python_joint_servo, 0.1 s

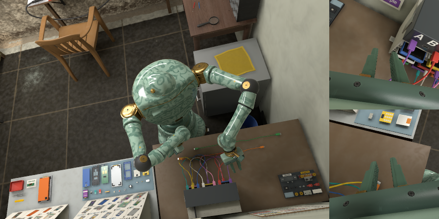R joints 114 15 -114 128 -132 133 -38, 343 -175 122, 7 -64 -76, -99 -13 2, 25. L joints 127 27 -121 100 -129 62 -118, 637 112 203, 64 -8 -76, -12 -99 0, 25. Torso joints 263. Base. Camera 727 -106 1577, -41 3 -91, 48 86 -18
right.servo_j([1.989, 0.268, -1.996, 2.226, -2.307, 2.317, -0.656])
right.gripper.move(0.025)
left.servo_j([2.213, 0.463, -2.110, 1.747, -2.244, 1.075, -2.061])
left.gripper.move(0.025)
torso.move(0.263)
base.move(0.000, 0.000, 0.000)

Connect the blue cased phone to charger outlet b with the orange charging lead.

right.servo_j([1.854, 0.206, -2.016, 2.101, -2.346, 2.301, -0.568])
left.servo_j([2.214, 0.482, -2.161, 1.793, -2.339, 1.176, -1.897])
